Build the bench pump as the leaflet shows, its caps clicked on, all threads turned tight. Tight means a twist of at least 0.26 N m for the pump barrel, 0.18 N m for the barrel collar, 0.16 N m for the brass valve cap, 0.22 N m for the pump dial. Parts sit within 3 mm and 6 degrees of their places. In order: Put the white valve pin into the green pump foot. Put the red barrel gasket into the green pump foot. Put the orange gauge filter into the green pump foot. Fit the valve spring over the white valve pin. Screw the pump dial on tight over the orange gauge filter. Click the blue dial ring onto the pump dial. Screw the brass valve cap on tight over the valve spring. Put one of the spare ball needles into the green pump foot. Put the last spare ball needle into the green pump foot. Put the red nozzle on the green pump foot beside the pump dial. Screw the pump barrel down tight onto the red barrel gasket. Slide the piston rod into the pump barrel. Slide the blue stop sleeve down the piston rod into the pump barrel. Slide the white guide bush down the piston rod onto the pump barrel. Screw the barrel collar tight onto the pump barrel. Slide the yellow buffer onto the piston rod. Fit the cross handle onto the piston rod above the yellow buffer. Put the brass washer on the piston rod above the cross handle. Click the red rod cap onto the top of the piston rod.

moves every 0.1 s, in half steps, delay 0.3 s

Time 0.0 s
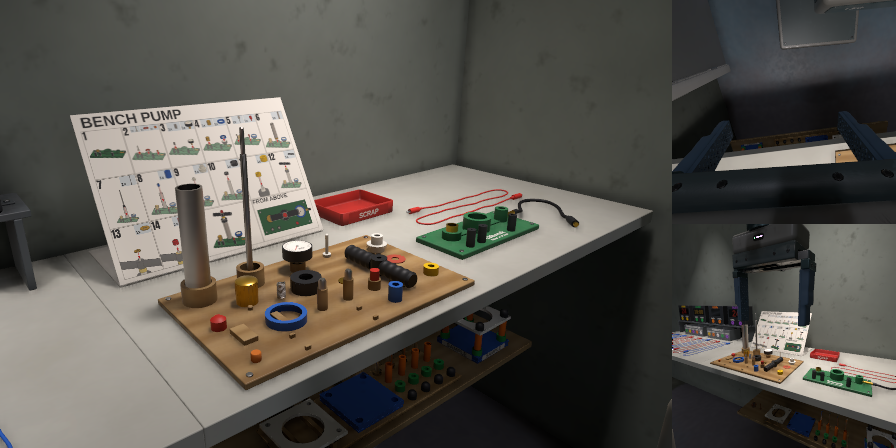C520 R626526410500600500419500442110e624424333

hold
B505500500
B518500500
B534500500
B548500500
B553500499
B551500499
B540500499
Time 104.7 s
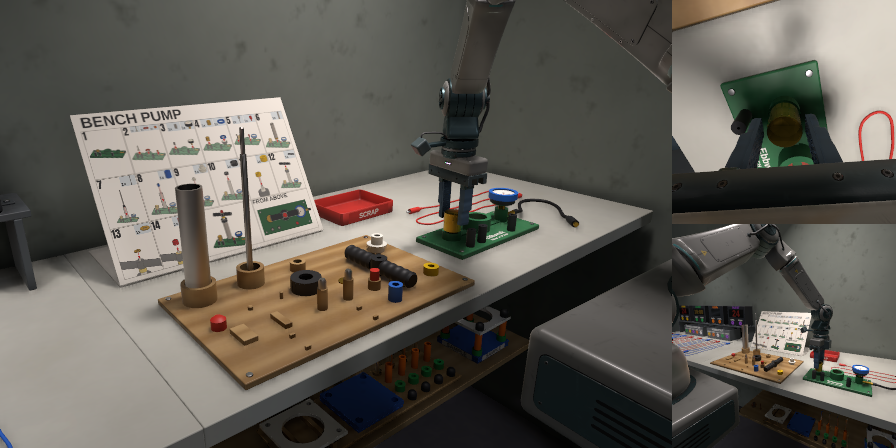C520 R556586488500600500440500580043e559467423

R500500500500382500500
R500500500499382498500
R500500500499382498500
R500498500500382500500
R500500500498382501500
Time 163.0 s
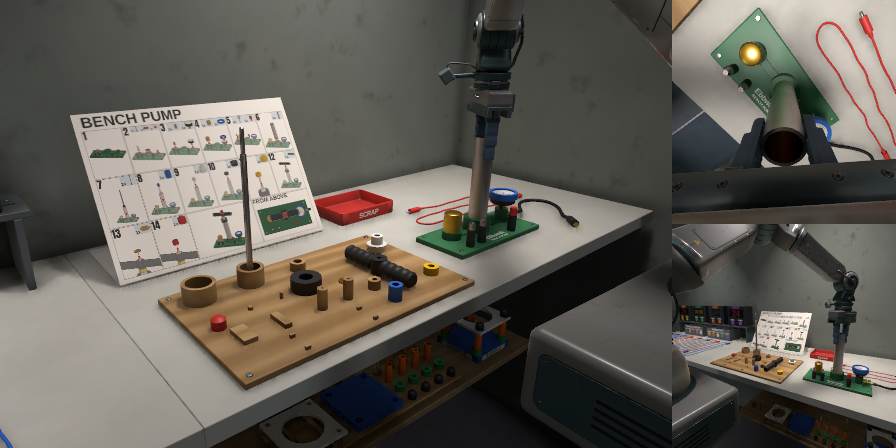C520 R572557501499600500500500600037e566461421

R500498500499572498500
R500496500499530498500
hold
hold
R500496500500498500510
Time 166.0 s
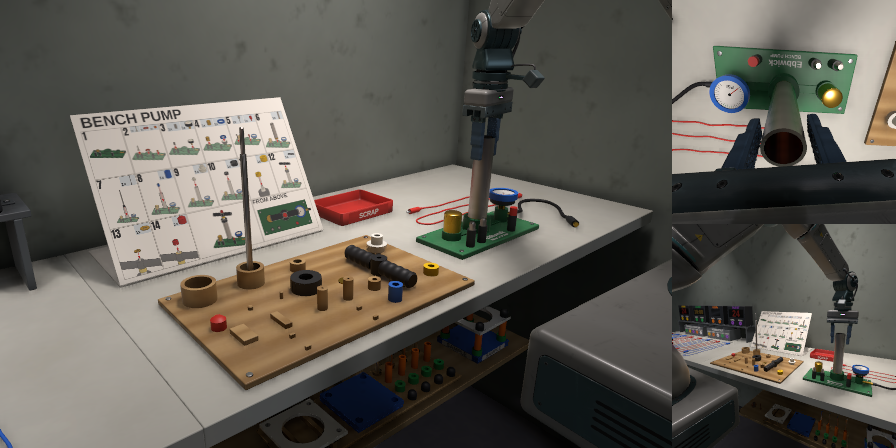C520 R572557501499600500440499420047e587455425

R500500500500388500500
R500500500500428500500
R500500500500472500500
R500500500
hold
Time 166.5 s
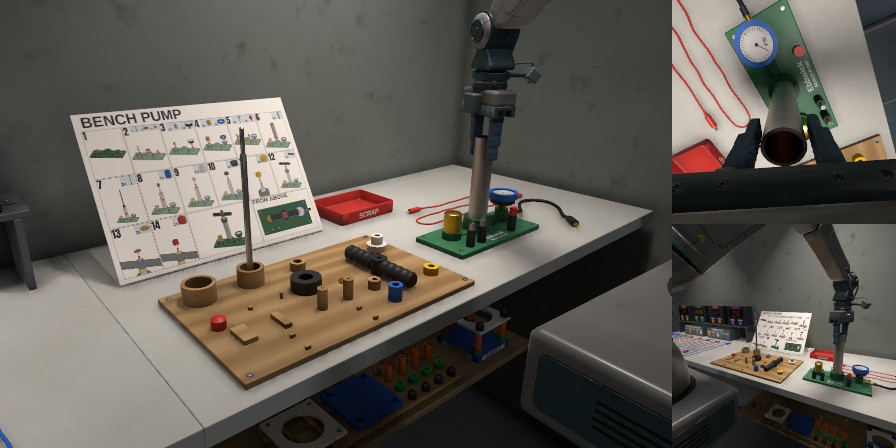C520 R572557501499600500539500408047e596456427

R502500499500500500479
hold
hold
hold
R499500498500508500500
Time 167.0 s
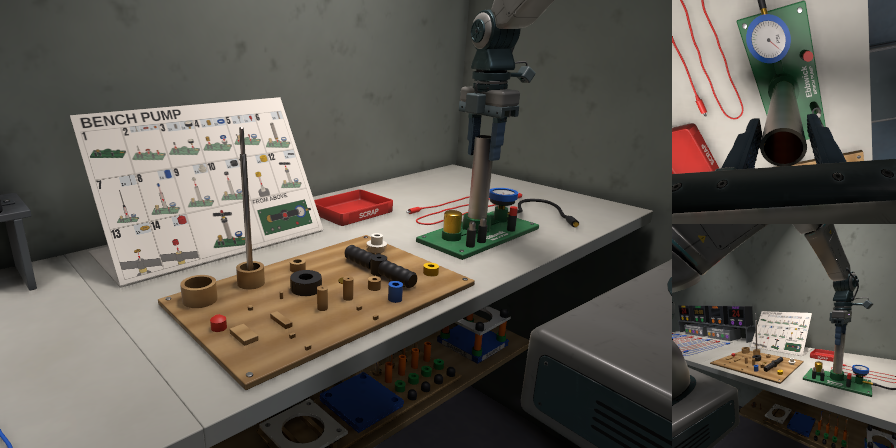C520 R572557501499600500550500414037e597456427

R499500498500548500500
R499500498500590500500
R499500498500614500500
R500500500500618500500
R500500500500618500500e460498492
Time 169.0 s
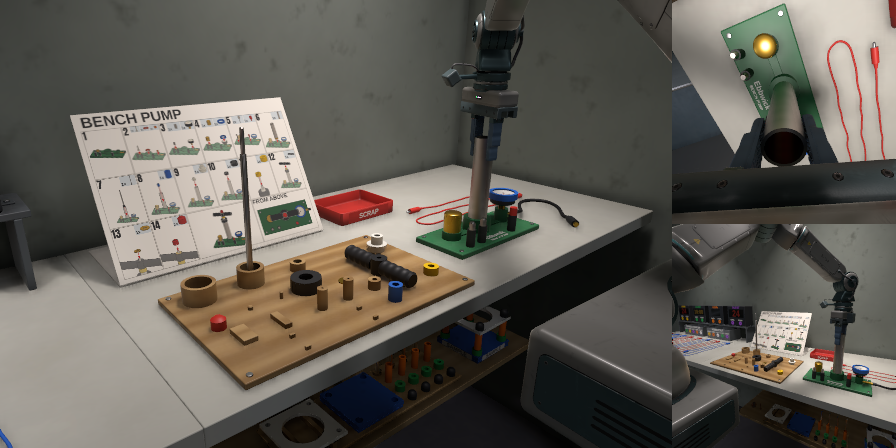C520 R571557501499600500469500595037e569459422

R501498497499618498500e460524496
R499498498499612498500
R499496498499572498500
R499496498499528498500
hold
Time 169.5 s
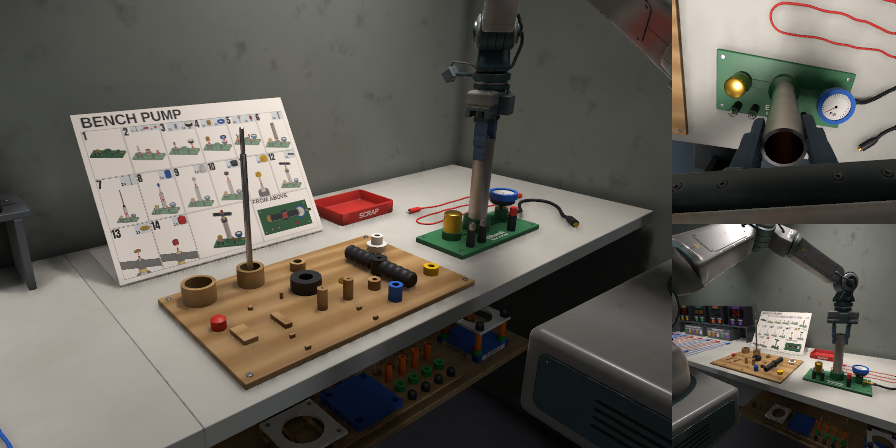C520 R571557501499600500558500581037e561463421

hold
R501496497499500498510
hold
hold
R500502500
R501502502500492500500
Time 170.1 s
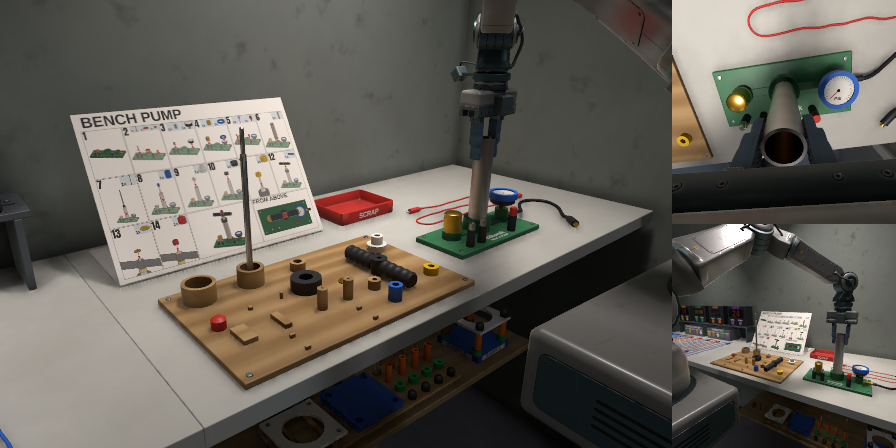C520 R571557501499600500581501559046e558465420

R500502500500454500500
R502500499500412500500
R502500499500386500500
R500498500500382500500
R500500500500382500500
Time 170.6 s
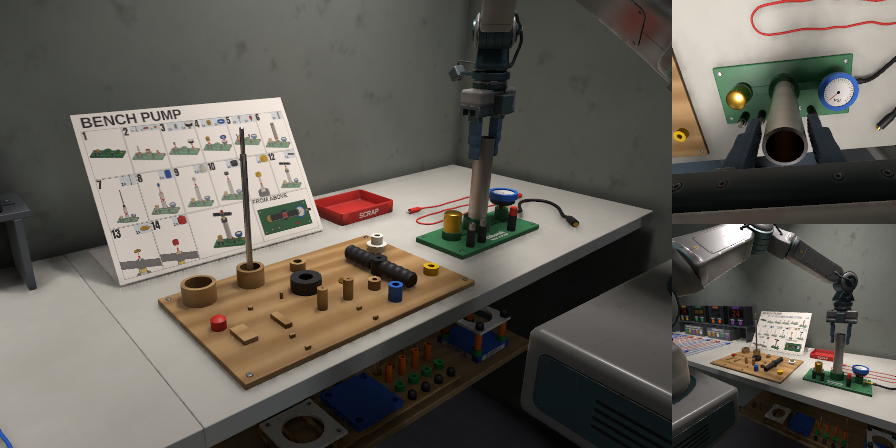C520 R571557501500600500573500568047e558465420

R500500500500382500500
R500500500498382501500
R500498500500382500500
R500500500500382500500
R500500500500380500500
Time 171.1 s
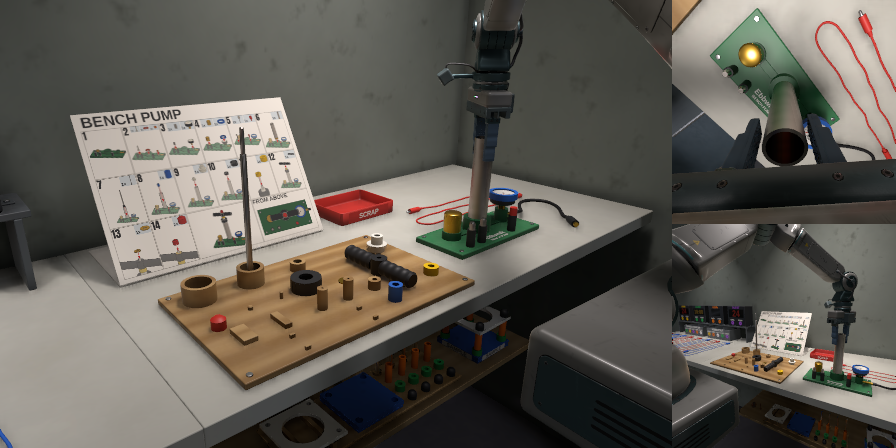C520 R571557501499600500480500598047e567460421

R501500502500380500500
R501500502500382500500e527494504
R502500499500382500500
R499500498500382500500
R502500499500382500500
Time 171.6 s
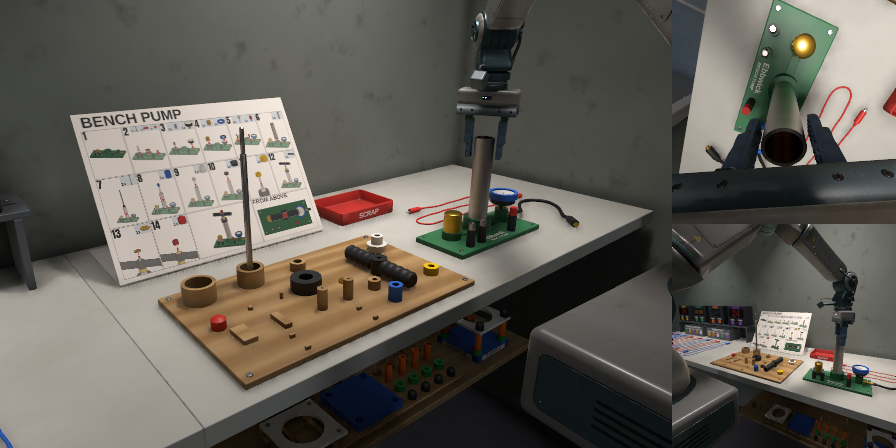C520 R572557501499600500405499531047e577457423

R500500500500382500500
R500500500500382500500
R500500500500382500500
R500500500500382500500
R500500500500382500500
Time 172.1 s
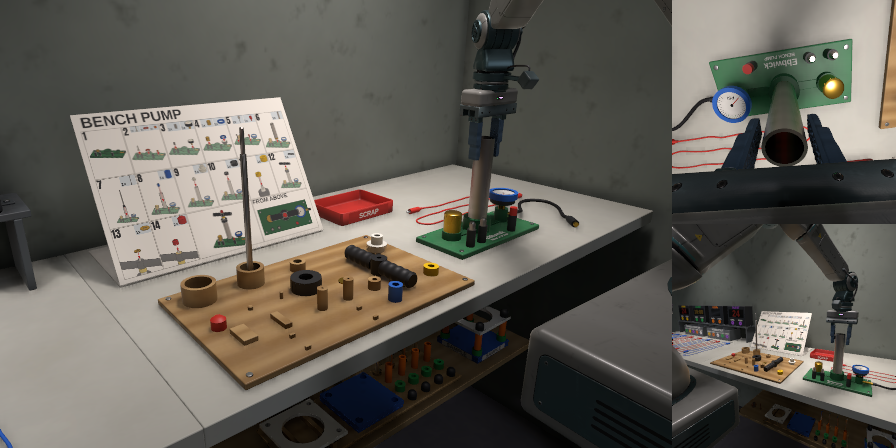C520 R572557501499600500425499434047e585456425

R500500500500382500500
R500500500500390500500
R500500500500428500500
R500500500500470500500
hold
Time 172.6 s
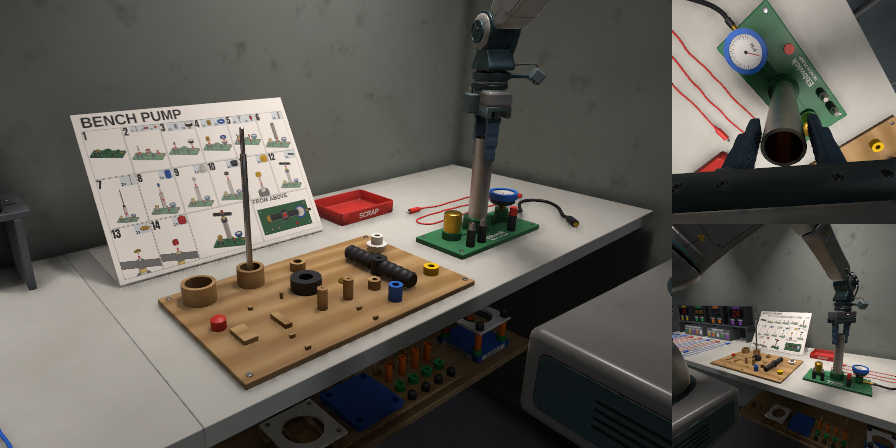C520 R572557501499600500520500402047e594456426

hold
R502500499500502500479
hold
hold
hold
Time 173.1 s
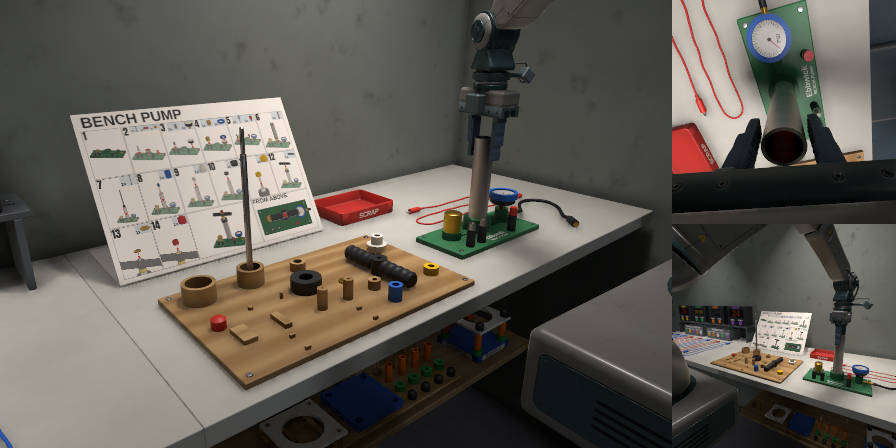C520 R572557501499600500550500414047e596456427

R499500498500508500500
R499500498500546500500
R499500498500590500500
R499500498500614500500
R500500500500618500500
R500500500500618500500
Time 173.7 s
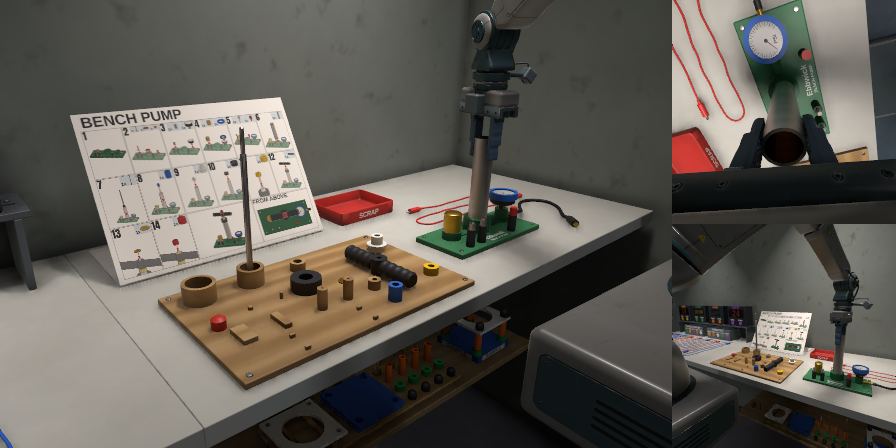C520 R572557501499600500539500408038e595456427

R500500500500618500500
R500500500499620498500
R500500500499620498500
R500500500499618498500
R499500498500618500500
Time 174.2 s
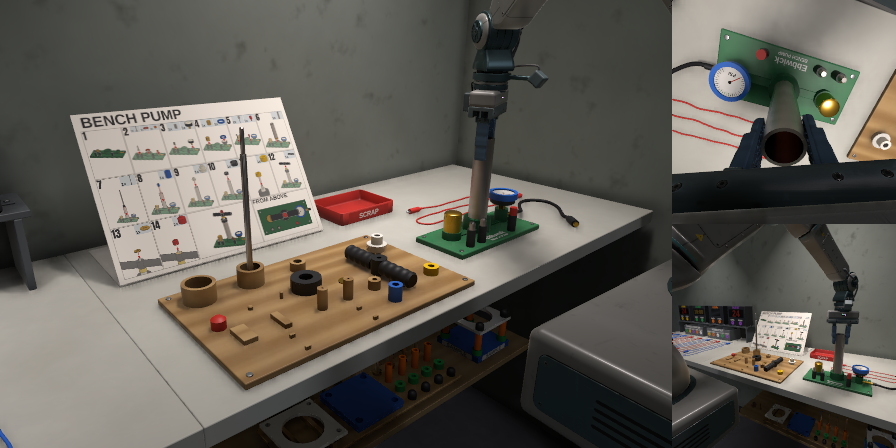C520 R572557501499600500442499419038e587456425

R499498498500618500500
R499498498500618500500
R499498498500618500500
R499498498500620500500
R499498498500620500500e459514494
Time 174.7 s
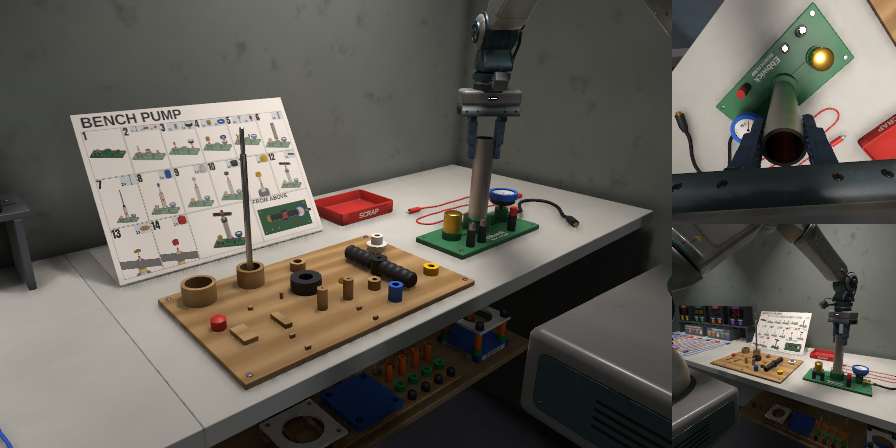C520 R572557501499600500400499510038e578456423

R500498500500618500500
R500498500500618500500
R500498500500618500500
R499498498500618500500
R499498498500618500500
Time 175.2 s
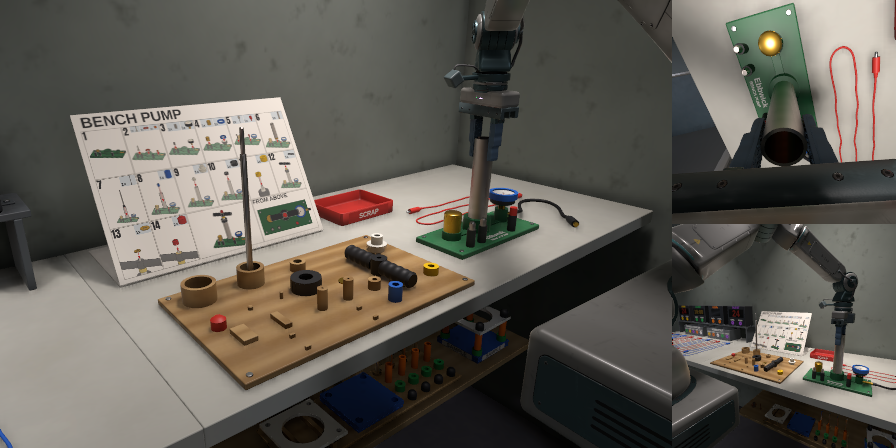C520 R571558501499600500459500591038e569460422

R499498498500618500500
R499498498500616500500
R501498497500598500500
R501498497499576498500
R501498497500554500500
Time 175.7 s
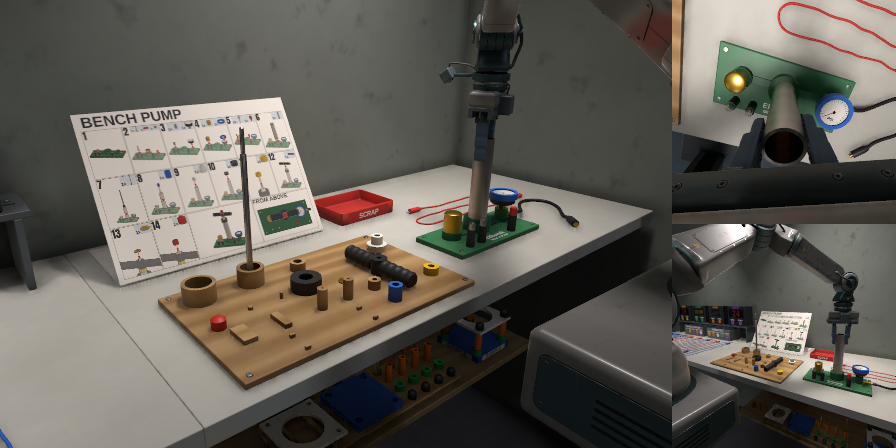C520 R571558501499600500557500582038e560464421

R499500498500538500500
R500500500500522500500
hold
R501500497500506500500
hold
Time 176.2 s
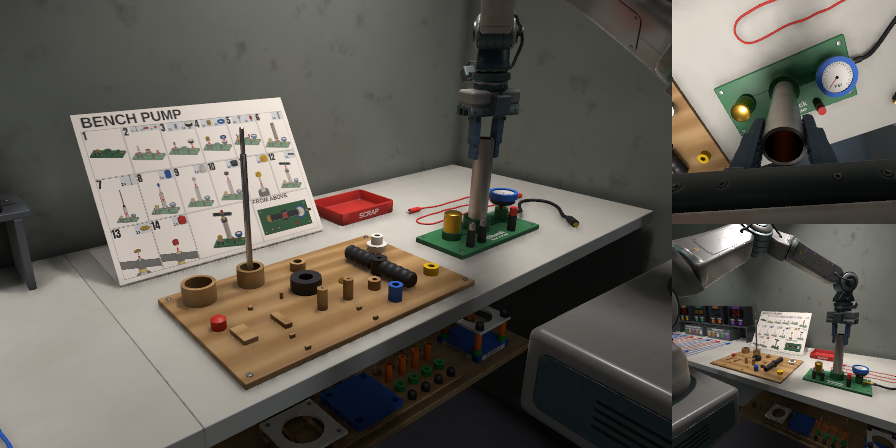C520 R571557501499600500593501536038e556467420

R501500497500504500511
hold
hold
R500500500
R500496500
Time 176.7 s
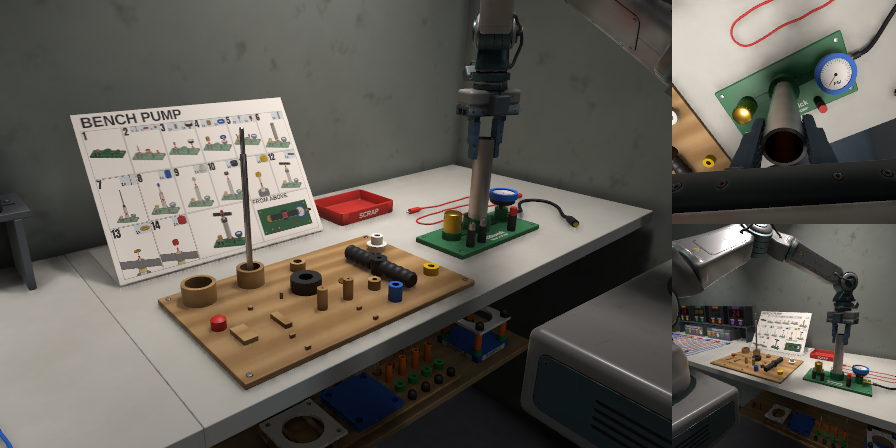C520 R571557501499600500595501532042e556467420

R500472500
R499446498
R490428494500492500500
R475430486500484500500
R456452476500474500500e487474466
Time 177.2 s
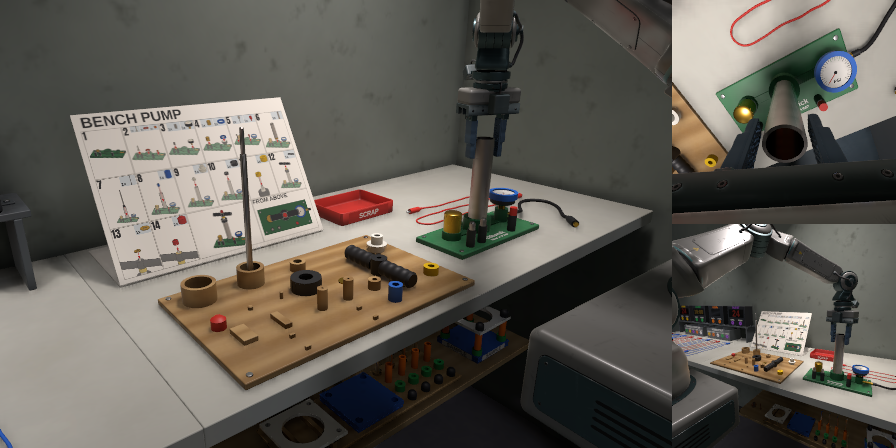C520 R571556501499600500595501531048e556466420

R442476467500466500475
R433490462500460500500
R433490462500458500500
R435490462500458500500
R433490462498460501500
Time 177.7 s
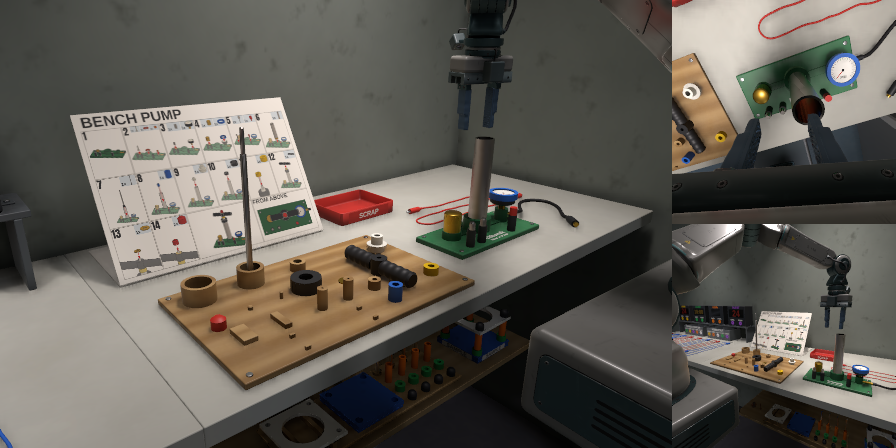C520 R563542496499600500589500546047e555459412

R432490463498460501500
R434490464500460500500
R433490462500460500500
R435490462500460500500
R434490464500460500500
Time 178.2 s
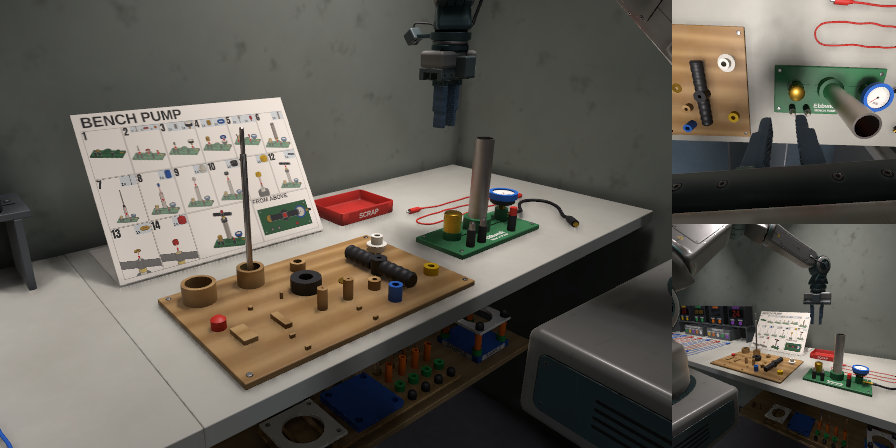C520 R546539486499600500566501575023e552454402

R434490464500460500500
R433490462500460500500
R435488462500460500500
R433488462500458500500
R434490464500458500500
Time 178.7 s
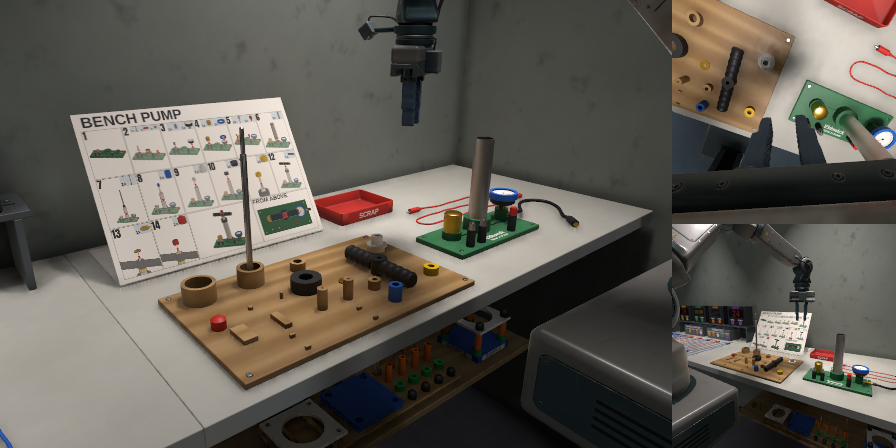C520 R529537476499600500536500593023e549451395

R434492464500460500500
R434490464500460500500
R433488462500460500500
R433490462500460500500
R433490462500460500500
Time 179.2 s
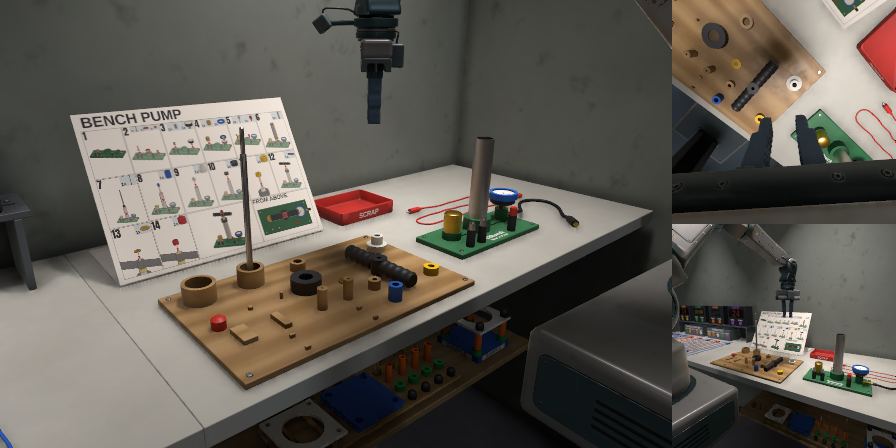C520 R513534467499600500500500600023e547449389

R433490462498460501500
R434490464498460501500
R434490464500460500500
R433490462500460500500e477516487
R433490462500460500500
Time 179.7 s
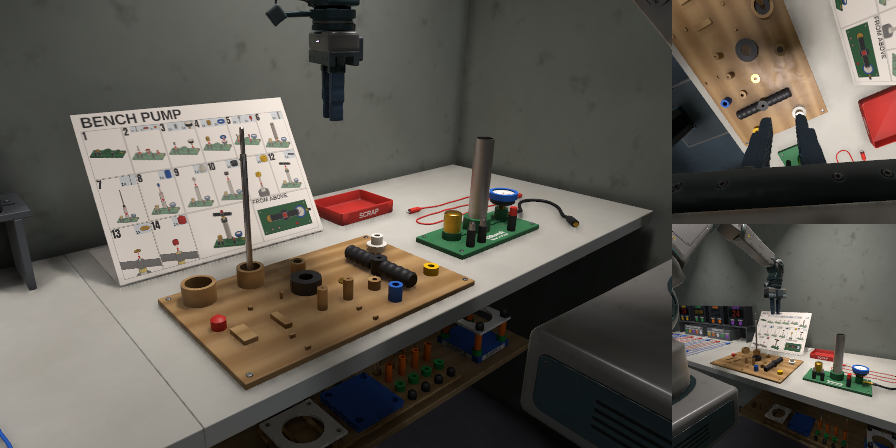C520 R496531457499600500464500593023e544450386

R433490462500460500500
R434490464500460500500
R434490464500460500500
R436492463500462500500
R450504472501470502500
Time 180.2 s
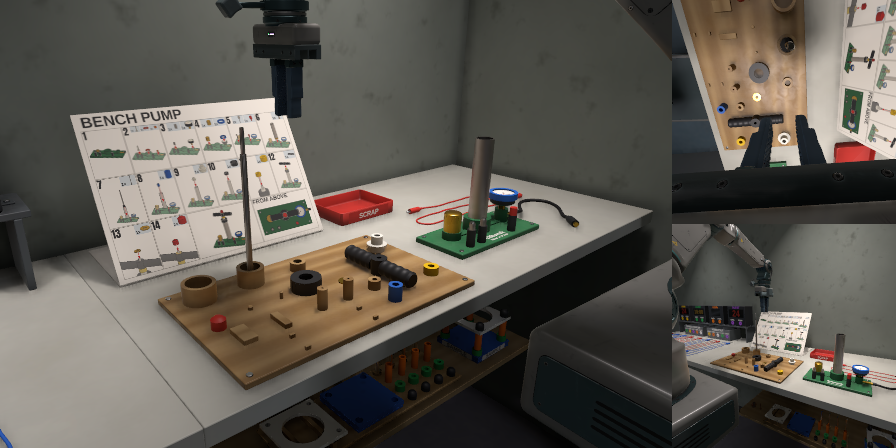C520 R479529447500600500434500575023e539455384

R466516482501478502500
R482514491500488500500
hold
hold
hold
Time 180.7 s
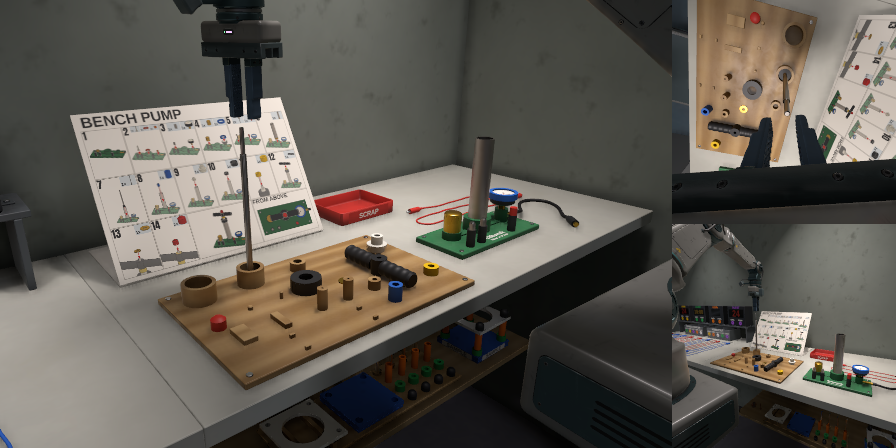C520 R465529439499600500415499552023e534460384

hold
hold
R501520502
R501542502
R500558500
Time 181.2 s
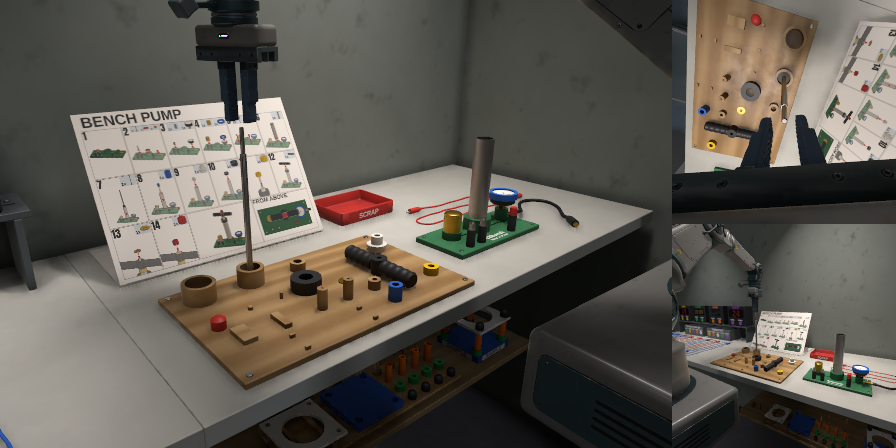C520 R464530438500600500414500551023e533461384

R499556498498500501500
R502556499
R500552500
R500536500
R499518498
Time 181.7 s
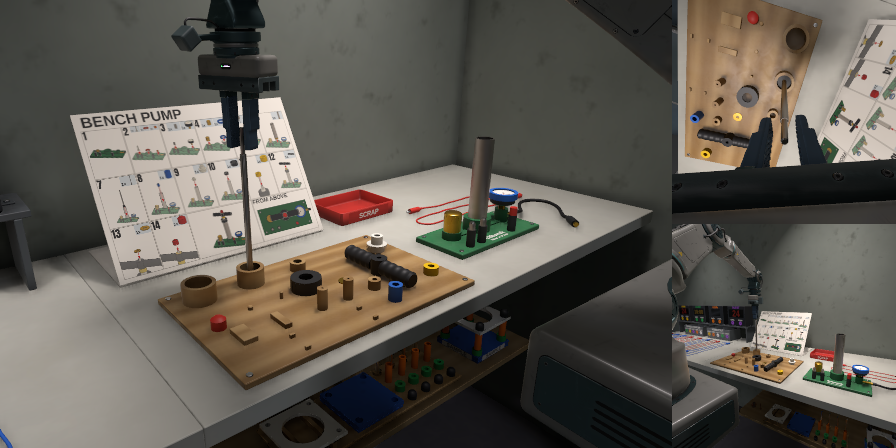C520 R464541438499600499414500551023e532463384

hold
hold
R500500500500500500484
hold
hold
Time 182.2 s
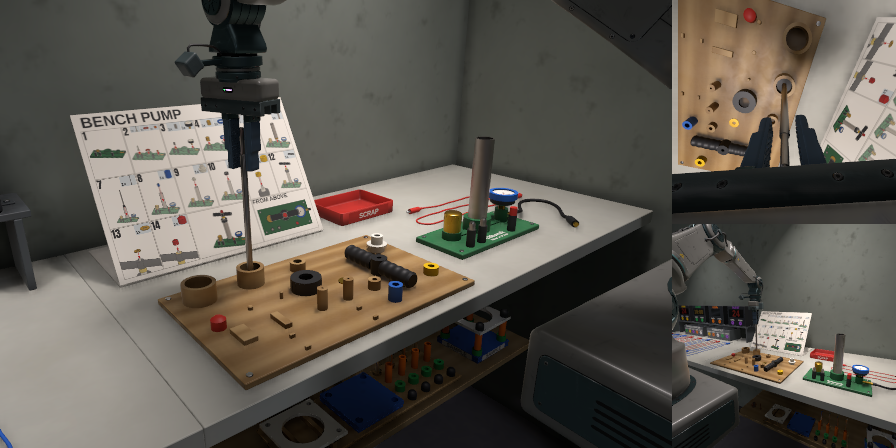C520 R464547438499600499414500551023e530465385

hold
R500500500500500500497
R500500500500500500505
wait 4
R501476502
R503452501
R506434503
R513432507500498500500
R539440523502490499500
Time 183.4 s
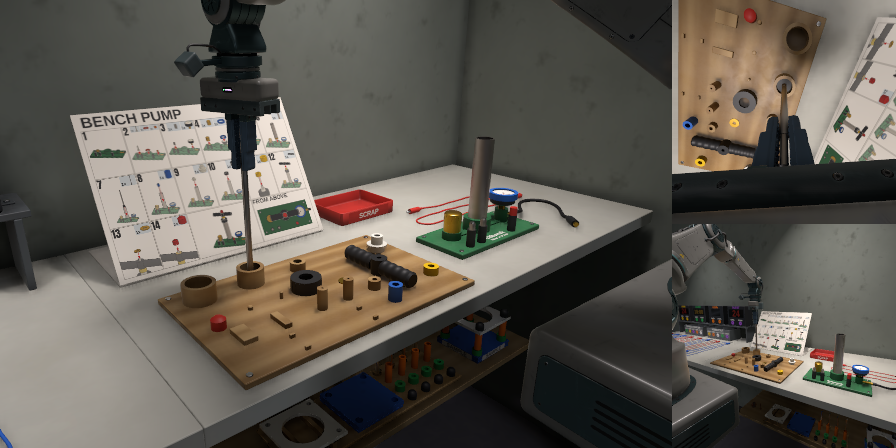C520 R464546438500600499414500551009e530465385

R569452538502484499500
R590458548500480500500
R595460552498480501500
R595464552500478500500
R596462550500478500500
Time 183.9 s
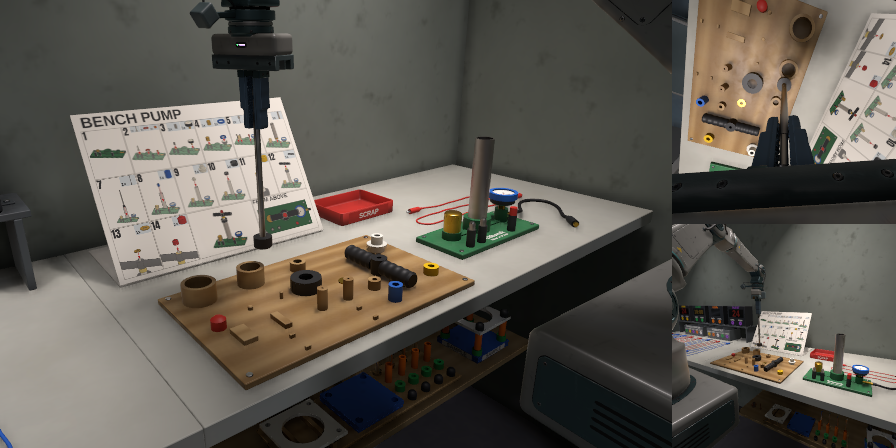C520 R471531442500600500411500545009e537457385

R596462550500478500500
R595462552500478500500
R595462552501478497500
R595460552502478499500e538482512
R595462552500480500500e539484514
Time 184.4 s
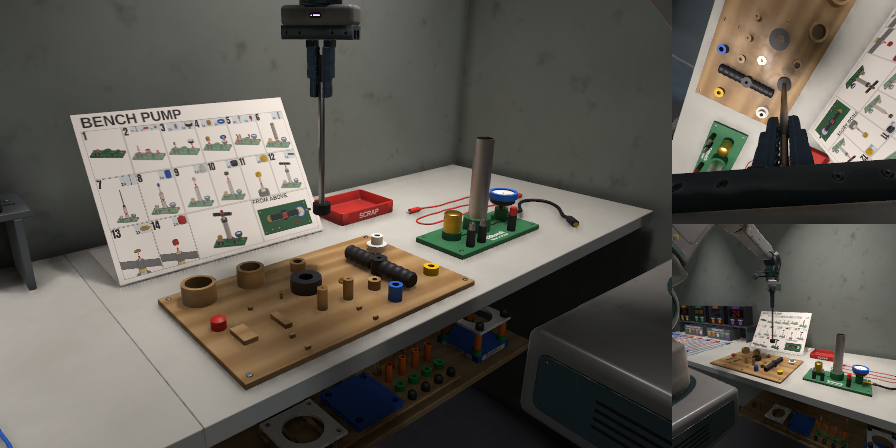C520 R495522456499600499404499528009e551447389

R595462552500480500500
R595462552500478500500
R594462551500478500500
R594462551500478500500
R593462553502478499500
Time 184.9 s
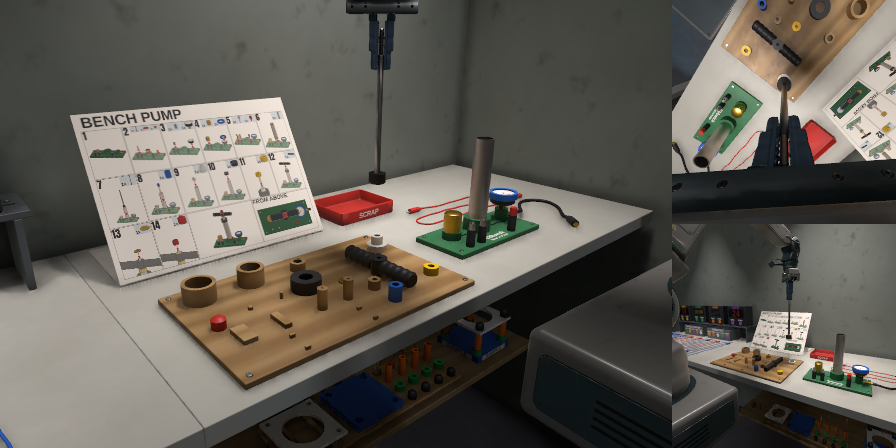C520 R519512470499600500400499509009e562442394

R595462552502478499500
R595460552500480500500
R595460552500480500500
R595462552500478500500
R594466551502478499500
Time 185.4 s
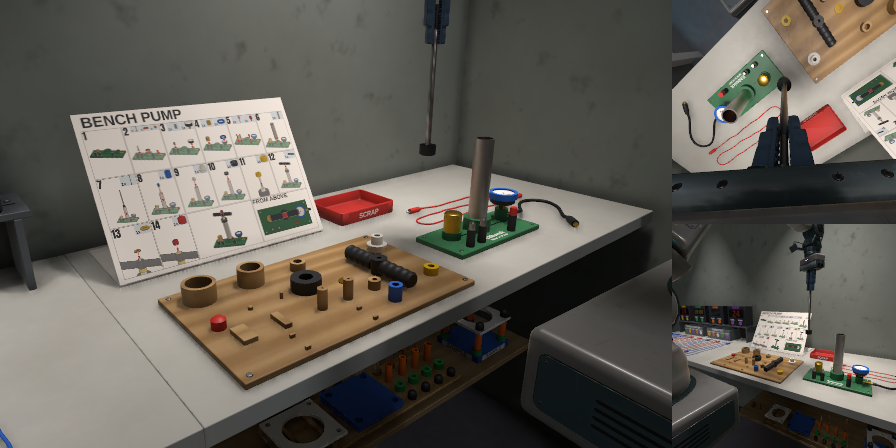C520 R543502484499600500401499489009e572441400

R588472549502480499500
R564500537500486500500
R536524522500492500500
R513526507
hold
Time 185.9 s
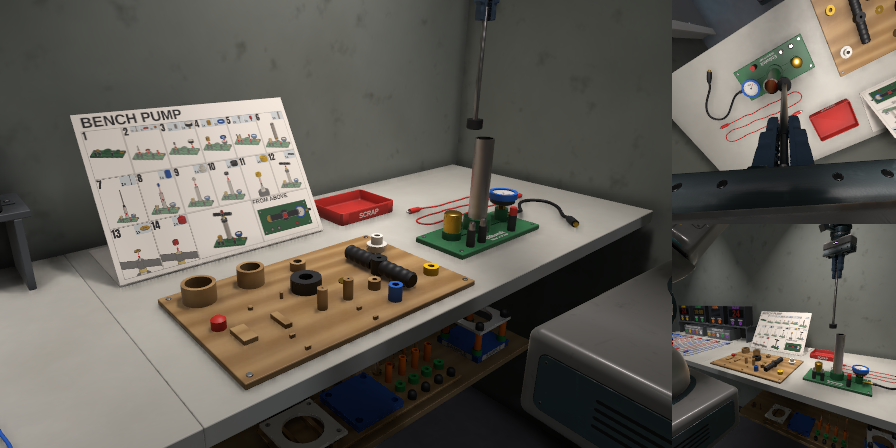C520 R567493497499600500404499471009e581445411

hold
R500500500
hold
R500510500
R501518502
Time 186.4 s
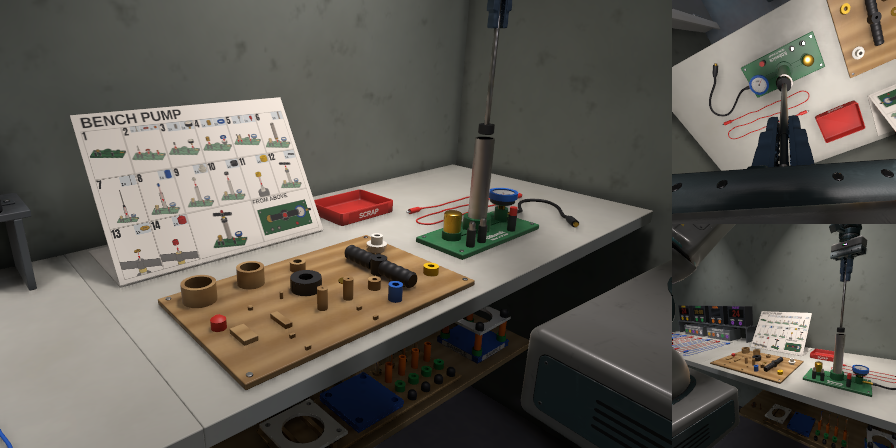C520 R572497500499600500406499467009e582446413

R498524501
R498528501
R500544500
R502562499
R502574499
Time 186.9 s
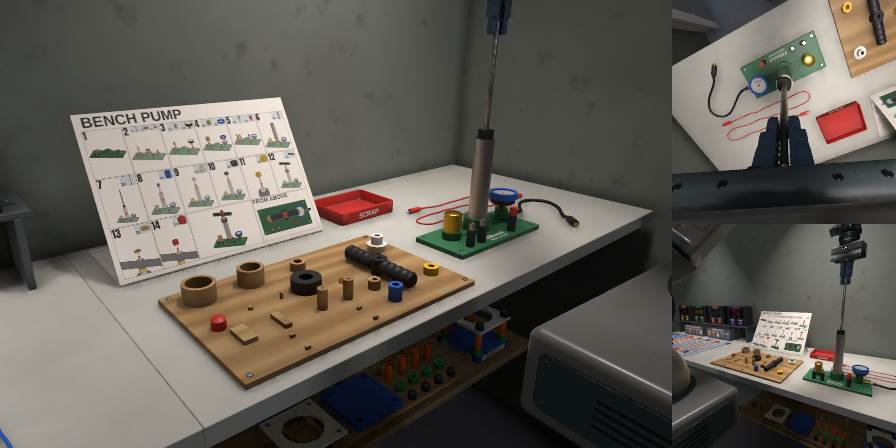C520 R572500501499600500406499467009e582446413

R500574500
R499574498e486510507
R499574498
R499576498
R500574500
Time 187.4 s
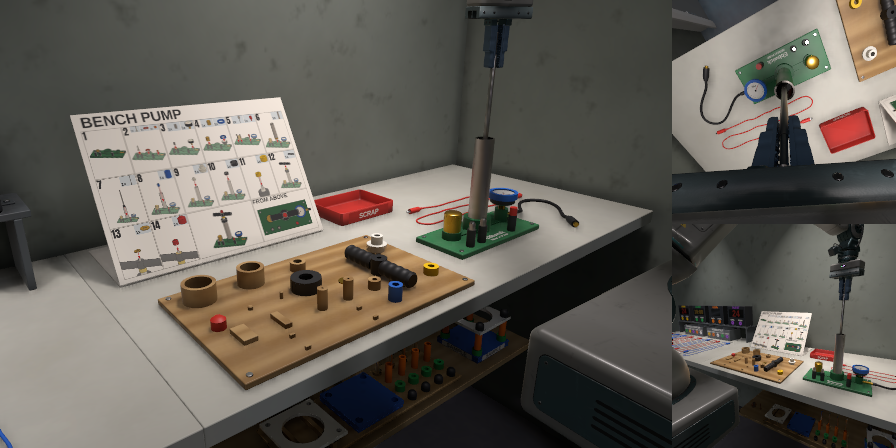C520 R572516501499600500405499467009e581446413

R503574501
R500570500
R500554500
R502534499
R502516499
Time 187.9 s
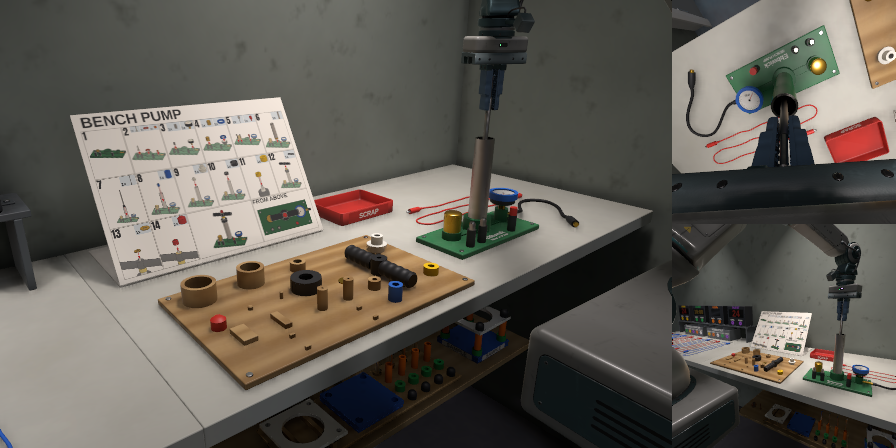C520 R572536501499600500405499467009e578450417

hold
hold
R500500500500498500512
hold
R500500500500500500500
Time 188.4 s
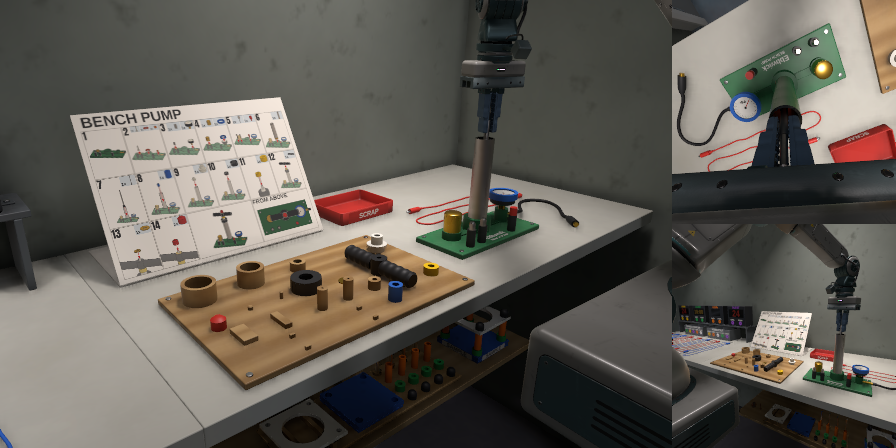C520 R572544501499600500405499468009e578452419

hold
R500494500
R500472500
R500444500
R502420499
R500414496
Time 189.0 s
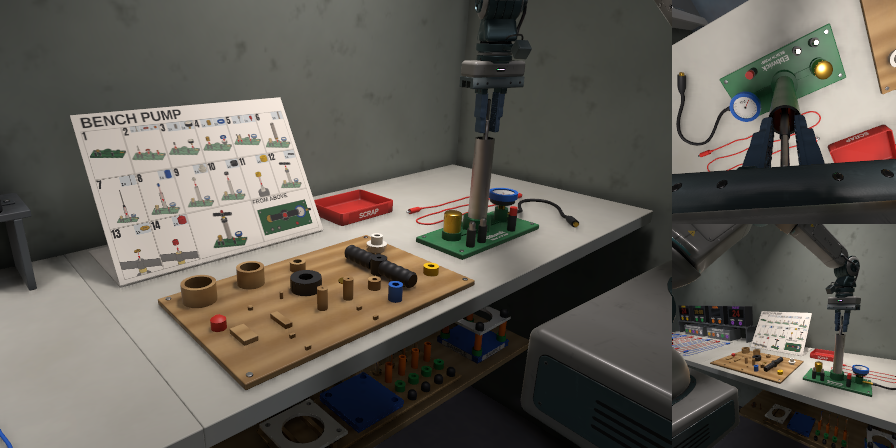C520 R572544501499600500406499467021e578452419

R485438476
R466474452
R452518433499502498500
R448550426500502500514
R446568422500502500500
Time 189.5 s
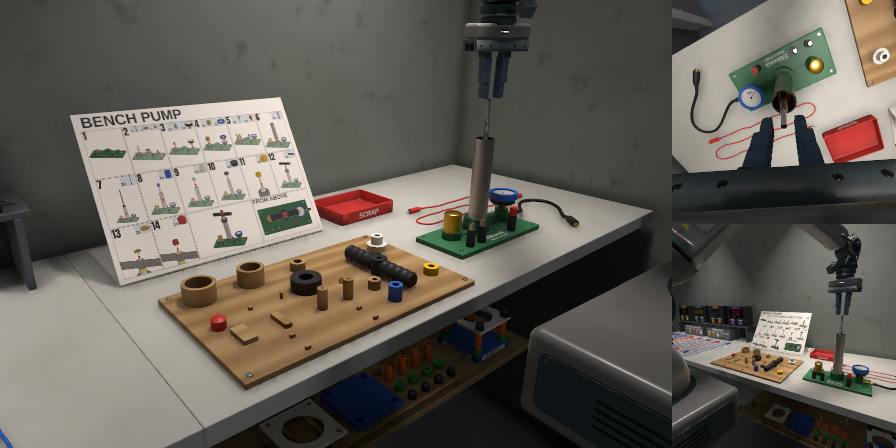C520 R572528500499600500406499467021e579447413

R448570421500502500500
R445568420
R446568422498502501500
R446568422
R446570422500502500500e466502477
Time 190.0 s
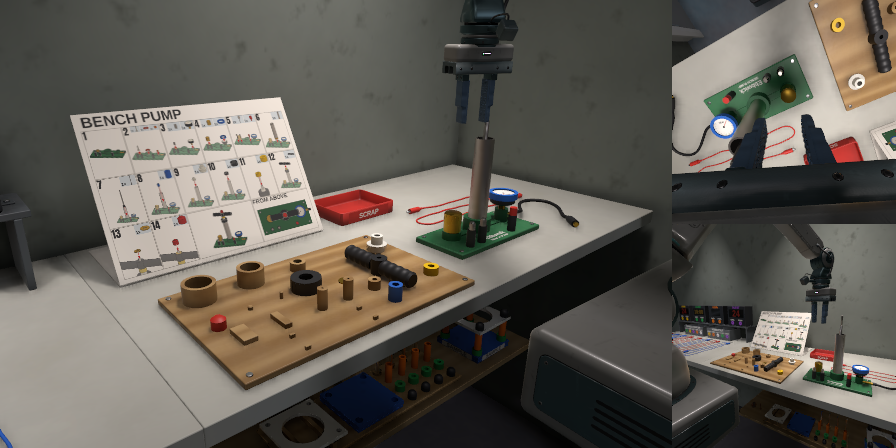C520 R559538480499600500405500469035e575441402

R445568420500502500500
R445568420500502500500
R446568422500502500500
R447568424500502500500
R446568422500502500500
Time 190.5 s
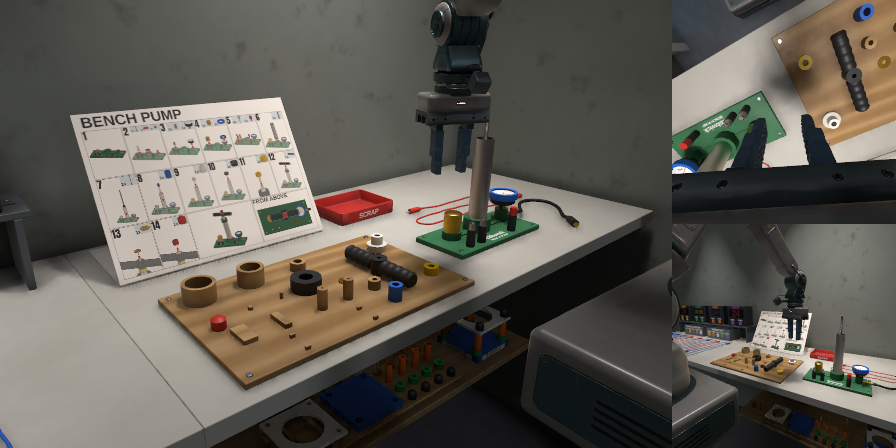C520 R545556460500600500404500470035e568441396

R446568422
R446568422498502501500
R448566426498502501500
R456554437500504500500
R469540453
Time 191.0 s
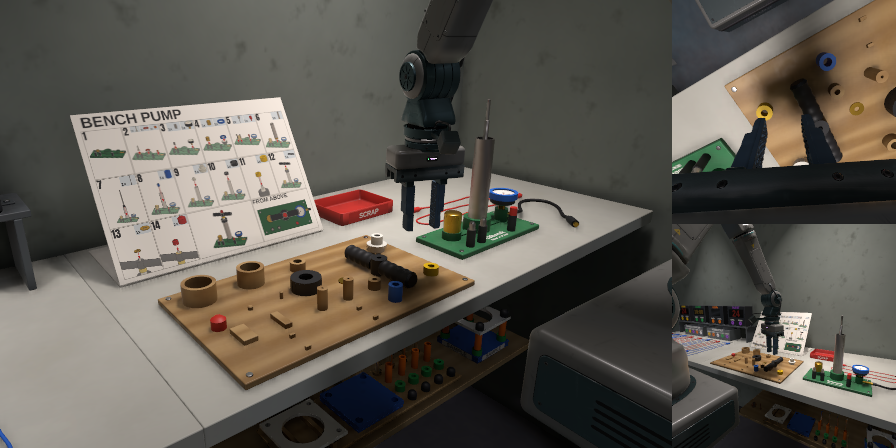C520 R531574439500600500404500472035e557445393

R483522475
R494508492
hold
hold
hold
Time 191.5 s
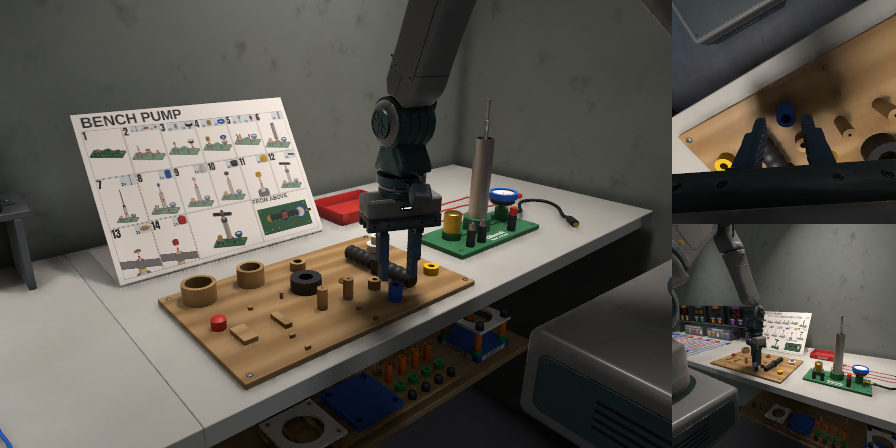C520 R522587425500600500403500474035e547451390

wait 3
R501516502
R500532500
R500532500
R500516500
hold
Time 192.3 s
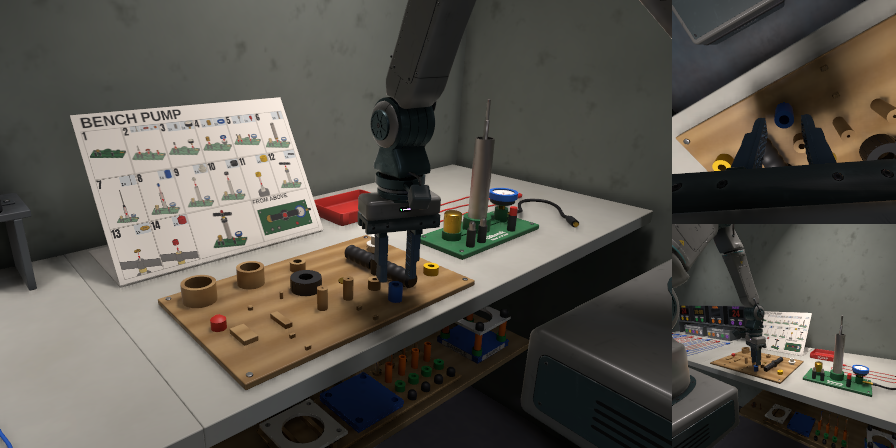C520 R522587425500600500403500474035e546451391

R500502500
R500502500498498501481
hold
hold
hold
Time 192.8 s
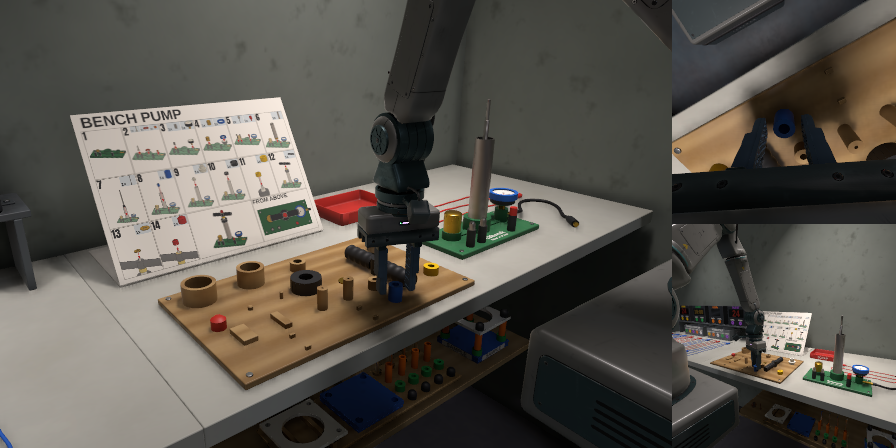C520 R522592425500600500403500474035e545454393

hold
hold
R505474504
R509446513
R526430536500496500500
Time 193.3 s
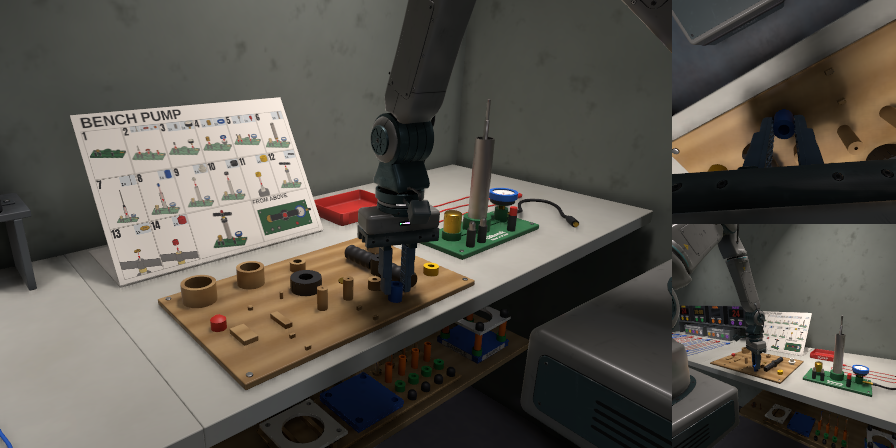C520 R522592425499600499404499473021e545454394

R542432559500490500500
R552432574500488500500
R553432576500488500500
R551432577502488499500
R551434577502488499500
